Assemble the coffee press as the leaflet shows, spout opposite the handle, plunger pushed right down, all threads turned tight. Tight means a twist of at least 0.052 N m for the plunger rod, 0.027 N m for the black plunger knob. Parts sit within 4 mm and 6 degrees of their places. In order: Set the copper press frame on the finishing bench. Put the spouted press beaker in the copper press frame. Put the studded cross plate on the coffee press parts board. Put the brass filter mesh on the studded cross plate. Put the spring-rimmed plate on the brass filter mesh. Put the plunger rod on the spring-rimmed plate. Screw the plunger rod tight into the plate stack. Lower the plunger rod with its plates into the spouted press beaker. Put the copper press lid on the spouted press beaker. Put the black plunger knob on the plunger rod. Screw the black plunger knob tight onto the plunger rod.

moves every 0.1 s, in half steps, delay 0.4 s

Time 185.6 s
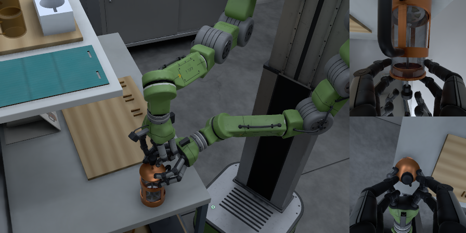C544 R493715438500600500435500576035t518474647i518525647m482525647r482474647e532663504 L490730435419522446555500417067t518541647i518458647m482468646r482532646e617712482

Rt500502499i500496499m500497499r500504499 Lt500490499m500505499r500495500
Rt500510497i500485495m500486496r500515495 Lt500491499i500512499m500502500r500498500
Rt500519491i500472486m500474488r500526487 Lt500492499i500510499m500499500r500501500
Rt500528486i500463478m500465480r500535479 Lt500493499i500509499m500497500r500503500
R501500502m500476486r500524486 Lt500494499i500508499r500503500
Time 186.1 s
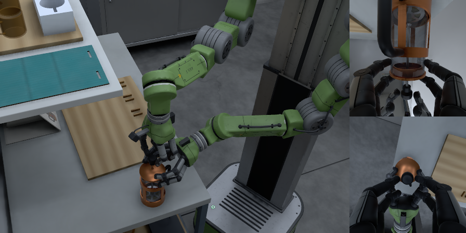C544 R493715438500600500435500576024t518480647i518520647m482520647r482480647e532663504 L490730435419522446555500417067t518541647i518458647m482469646r482531646e617712482

R501504502t500528487i500462479m500477487 Lm500498500r500503500
R503506500500508500500t500527487 Li500509499r500501500
R506506498500528500500r500522487 Lt500492499i500512499m500502500r500498500
R506504495500552500500 Lt500491500i500514499m500504500r500496500
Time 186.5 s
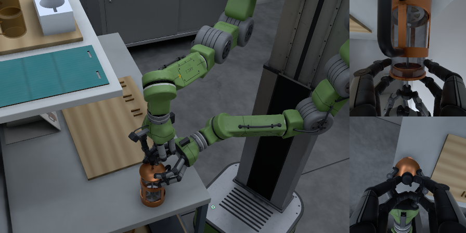C544 R493715438500600500435500576020t518482645i518518646m482506641r482496640e532663504 L490730435419522446555500417068t518541647i518458647m482467646r482532646e617712482

R506504491502580499500 Li500513499
R505504486502602499500 Lt500492499i500512499m500502500r500499500
R504504485502610499500 Lt500493499i500510499m500499500r500502500
R502506486500610500500 Li500509499m500498500r500503500
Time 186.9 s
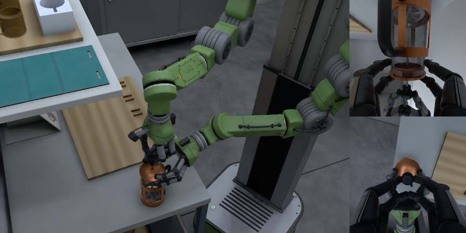C544 R493715438500600499447500585019t518482645i518518646m482505641r482496641e532664504 L490730435419522446555500417067t519541647i518458647m482467646r482532646e617712482

R498504487500612500500 Lt500494499i500508499m500497500r500503500
R494504489500612500500 Lt500495500i500508500
R490506490500612500500 Lt500494499i500509499m500499500
R487504492499612498500 Lt500493499i500512499m500502500r500498500
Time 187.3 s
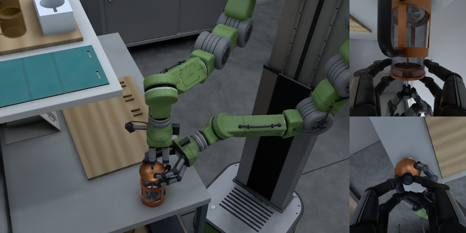C544 R494715434500600500517500599019t518482645i518518646m482506641r482496641e531667500 L490730435419522446555500417067t519541647i518458647m482468646r482531646e617712482

R486504495499612498500 Lt500491499i500515499m500505500r500496500
R486506501500610500500 Li500513499
R485504504500610500500 Lt500492500i500512499m500501500r500499500
R485504506500612500500 Lt500493499i501510499m500498500r500502500
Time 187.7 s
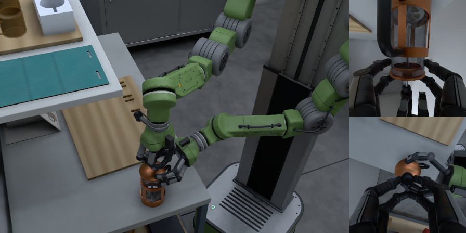C544 R492715431499600500584500555019t518482645i518518646m482506641r482496641e529670496 L490730435419522446555500417068t519541647i518458647m482466646r482533646e617712482

R487506510499612498500 Lt500494499i500509499m500497500r500503500
R488506514499612498500 Li500508499m500497500r500504500
R490506517500612500500 Lt500495500
R493506518500612500500 Lt500494500i501510500m500501500r500500501
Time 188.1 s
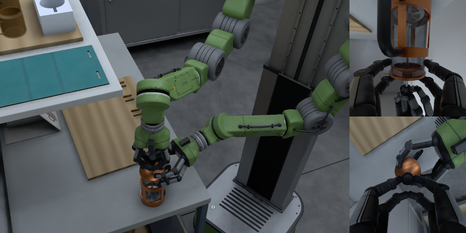C544 R488715431500600500597500477019t518482645i518518646m482506641r482496641e526673495 L490730435419522446555500417067t519541647i518458647m482469646r482530646e617712482

R496506518500610500500e499510508 Lt500492500i501513499m500504500r500496500e497502500
R500506520500610500500e501502512 Lt500489499i501516498m500507499r500493499
R504506522500612500500e505500516 Lt500490499i501514499m500504499r500495499e497498500
R507504520500612500500e508502514 Lt500491499i501511499m500501500r500500499
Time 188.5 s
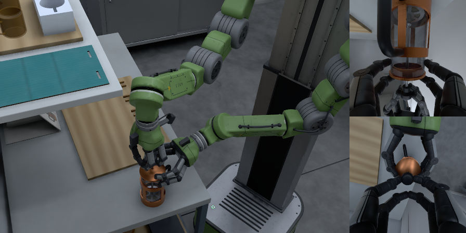C544 R485715433500600500540500408019t518482645i518518646m482506641r482496641e525677495 L490730435419522446555500417068t519541647i518458647m482466646r482534646e617712482

R510504517500610500500e508500514 Lt500492499i501510499m500497500r500503500e497500500
R514506515500610500500e508504511 Lt500493500i501509500m500496501r500504501
R516506515502612499500e508514507 Lt500494500i501508500
R518506511502604499500e508518504
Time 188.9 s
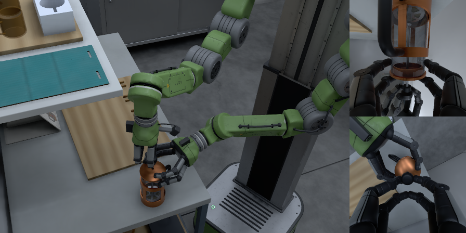C544 R485715436500600500471500404019t518482645i518518646m482506641r482496641e525676498 L490730435419522446555500417067t519541647i518458647m482470646r482530646e617711482

R515506506500584500500 Lt500492499i501511499m500502500r500498500
R511504504500558500500 Lt500491499i501514499m500504499r500496499
R508504504503530500500 Li501513499
R504504502503510500500 Lt500492499i501511499m500501500r500499500
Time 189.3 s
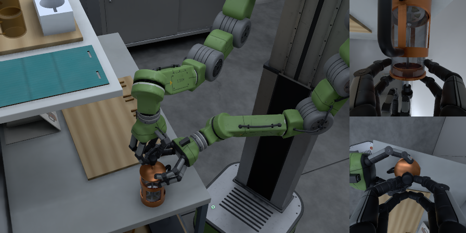C544 R487715439500600500410500456019t518482645i518518646m482506641r482496641e527678501 L490730435419522446555500417068t519541647i518458647m482466647r482533646e617712482

Lt500493499i501510499m500499500r500502500
Lt500494499i501508499m500497500r500503500
R501498502500500500500 Li501508499
Li501508499
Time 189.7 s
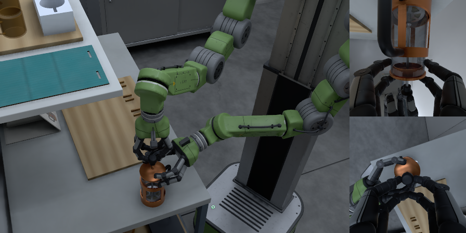C544 R489715440500600500401500490019t518482645i518518646m482506641r482496641e528679501 L490730435419522446555500417067t519541647i518458647m482469646r482530646e617712482

Li501508499
hold
hold
Rt500515494i499477490m500487493r500513493 Lt500491499i501514499m500504500r500496500
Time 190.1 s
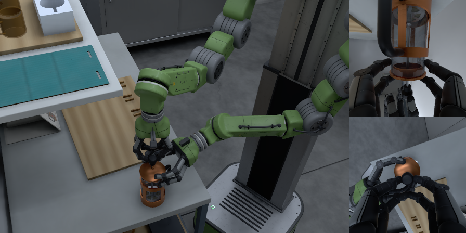C544 R489715440500600500401500490019t518482645i518518646m482506641r482496641e528679501 L490730435419522446555500417068t519541647i518458647m482466646r482533646e617712482

Rt500501500i500497500m500499500r500501500 Li501515499m500505500r500495500
Rt500499500i500501500m500502500r500498500 Li501514499
Rt500499500i500501500m500502500r500497500 Lt500492499i501511499m500501500r500499500
Rt500499499i500501499m500502499 Li501510499m500498500r500502500
Rt500498500i500502500m500503500r500497500 Lt500493499i501509499m500497500r500504500
Rt500495500i500505500m500511502r500489502 Lt500494500i501508500m500497500
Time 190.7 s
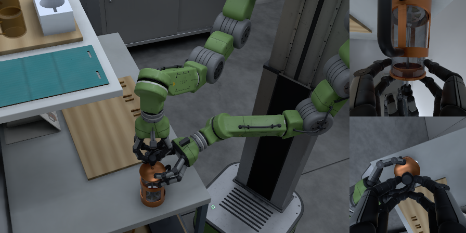C544 R489715440500600500401500490023t518480646i518519646m482507642r482494642e528679501 L490730435419522446555500417067t519541647i518458647m482469646r482530646e617712482

Rt500495501m500513504r500487504 Lt500495500i501507500r500503500
Rt500498501m500511504r500488504 Lt500494500i501509500m500499500r500500501
Rm500507503r500492503 Lt500492500i501514499m500504500r500496500
R501498502500490500500 Lt500490499i501516498m500506499r500494499
R498496501500468500500 Li501514498m500505499
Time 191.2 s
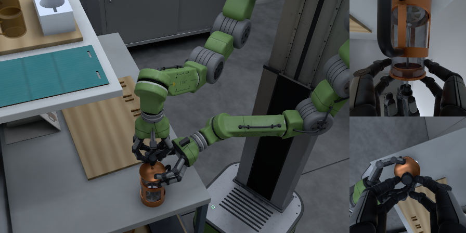C544 R489715440500600500401500490031t518476646i518523646m482515643r482486643e528679501 L490730435419522446555500417068t519541647i518458647m482467646r482533646e617712482

R494496499500440500500m500501500 Lt500491499i501512499m500501500r500499500
R490498497500412500500m500501500r500499500 Lt500492499i501510499m500498500r500502500
R488498494501394502500 Lt500493499i501509499m500496500r500504500
R490498490501388502500 Lt500494499i501508499
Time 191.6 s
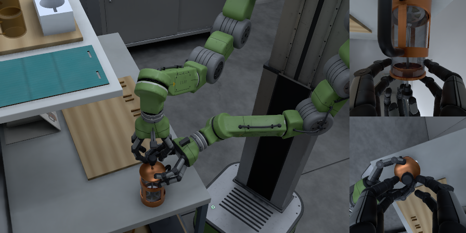C544 R488715440500600500401500484034t518475647i518525646m482523647r482476646e528679501 L490730435419522446555500417067t519541647i518458647m482470646r482530646e617712482

R494498485500386500500 Li501508500m500497501r500503501
R496498485500388500500 Lt500493499i501511499m500502500r500499500
R498498484500386500500e497470490 Lt500491500i501514499m500505500r500495500e496500498
R502496483498386501500e497472490 Lt500490499i501515498m500506499r500494499
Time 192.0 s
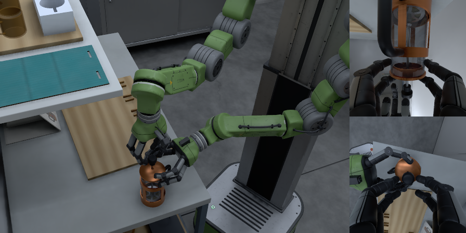C544 R486715438500600500433500426034t518475647i518525646m482524647r482476646e526675500 L490730435419522446555500417067t519541647i518458647m482467646r482532646e617712482

R506498485498388501500e501474492 Lt500491500i501513499m500503500r500497500e497498500
R510498487500388500500 Lt500492499i501511499m500499500r500501500
R514498489500388500500 Lt500493499i501509499m500497500r500503500
R517498490500386500500 Lt500494499i501508499m500497500r500503500
